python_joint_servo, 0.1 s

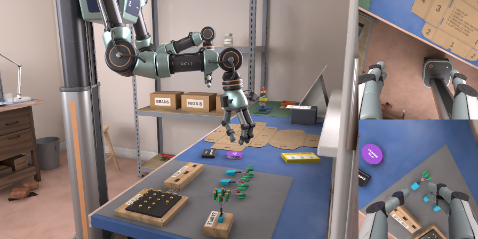R joints 9 15 84 11 -87 54, 492 -351 114, 10 -7 -99, 56 -82 11, 34, tips 0 -26 145, 12 25 146, -12 25 146. L joints 3 18 110 19 -111 96, 420 313 209, 0 0 -100, 0 -100 0, 126, tips 0 75 145, 12 -74 147, -12 -74 147. Torso joints 830. Base. Camera 383 -1301 389, -7 97 -22, 100 6 -3
right.servo_j([0.161, 0.258, 1.469, 0.193, -1.525, 0.948])
right.gripper.move(0.034)
right.move_thumb(0.000, -0.026, 0.145)
right.move_index(0.012, 0.025, 0.146)
right.move_middle(-0.012, 0.025, 0.146)
left.servo_j([0.049, 0.316, 1.914, 0.340, -1.945, 1.683])
left.gripper.move(0.126)
left.move_thumb(0.000, 0.075, 0.145)
left.move_index(0.012, -0.074, 0.147)
left.move_middle(-0.012, -0.074, 0.147)
torso.move(0.830)
base.move(0.000, 0.000, 0.000)

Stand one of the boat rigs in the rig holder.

right.servo_j([0.160, 0.259, 1.466, 0.192, -1.523, 0.957])
